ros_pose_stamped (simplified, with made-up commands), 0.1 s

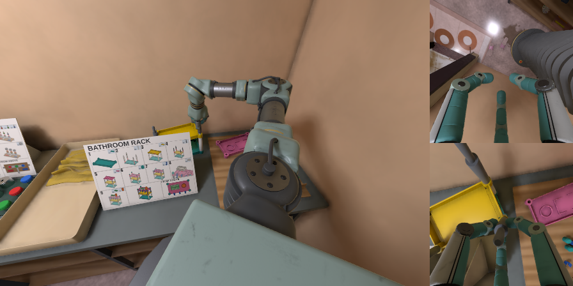R 388 -638 221, 20 -32 -93, -97 9 -24, 16, tips 0 -15 146, 15 8 146, -14 8 145. L 299 325 361, 0 0 -100, 0 -100 0, 34, tips 0 25 146, 21 -12 147, -21 -12 147. Base. Head -67 43. Camera 56 -77 680, 29 -68 -68, -92 -39 0
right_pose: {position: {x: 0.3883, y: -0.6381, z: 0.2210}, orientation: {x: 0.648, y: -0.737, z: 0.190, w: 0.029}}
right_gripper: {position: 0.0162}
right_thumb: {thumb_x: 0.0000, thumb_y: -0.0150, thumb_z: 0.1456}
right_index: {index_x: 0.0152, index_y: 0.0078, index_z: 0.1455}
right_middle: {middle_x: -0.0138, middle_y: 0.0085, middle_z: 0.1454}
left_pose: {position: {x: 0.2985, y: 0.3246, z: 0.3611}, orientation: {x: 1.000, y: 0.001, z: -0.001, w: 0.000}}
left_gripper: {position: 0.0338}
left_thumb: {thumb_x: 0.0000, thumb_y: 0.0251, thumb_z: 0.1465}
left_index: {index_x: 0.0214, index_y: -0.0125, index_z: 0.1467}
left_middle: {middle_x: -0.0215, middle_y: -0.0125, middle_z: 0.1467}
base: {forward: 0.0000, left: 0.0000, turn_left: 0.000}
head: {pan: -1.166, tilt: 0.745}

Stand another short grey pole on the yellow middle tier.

right_pose: {position: {x: 0.3862, y: -0.6386, z: 0.2054}, orientation: {x: 0.648, y: -0.738, z: 0.188, w: 0.030}}
right_gripper: {position: 0.0011}
right_thumb: {thumb_x: 0.0000, thumb_y: 0.0047, thumb_z: 0.1348}
right_index: {index_x: -0.0128, index_y: -0.0081, index_z: 0.1252}
right_middle: {middle_x: 0.0124, middle_y: -0.0051, middle_z: 0.1270}
left_pose: {position: {x: 0.2986, y: 0.3256, z: 0.3608}, orientation: {x: 1.000, y: 0.001, z: -0.001, w: 0.000}}
left_thumb: {thumb_x: 0.0000, thumb_y: 0.0247, thumb_z: 0.1466}
left_index: {index_x: 0.0218, index_y: -0.0122, index_z: 0.1471}
left_middle: {middle_x: -0.0218, middle_y: -0.0122, middle_z: 0.1471}
base: {forward: 0.0001, left: -0.0001, turn_left: 0.000}
